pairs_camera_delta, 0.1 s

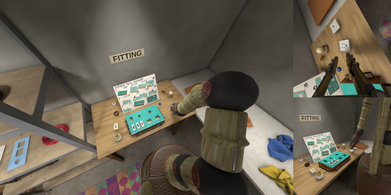R 253 94 933, 7 2 100, -2 100 -2, 29. Base. Camera 908, 0 -60 -80

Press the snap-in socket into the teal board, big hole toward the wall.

position x=+34 y=-13 z=+12 rotation rx=-0.6 ry=+2.1 rz=-5.8 | base forward=+0 left=+0 turn_left=+0.0
